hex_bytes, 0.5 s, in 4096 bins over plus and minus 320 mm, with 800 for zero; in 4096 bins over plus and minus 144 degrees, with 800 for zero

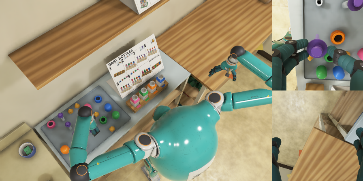R 554 1171 771, 0 100 0, -95 0 30, 126, tips 0 -75 146, 12 74 147, -12 74 147. L -239 1286 462, 0 100 -1, -69 1 72, 31, tips 0 25 146, 12 -24 146, -12 -23 147. Base. Camera 1453, 1 87 49, 100 -2 0

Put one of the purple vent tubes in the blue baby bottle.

8008008008008008000008008008008008008008008008004A77FC7428027FB808DFC800800800800800800800800800800800800
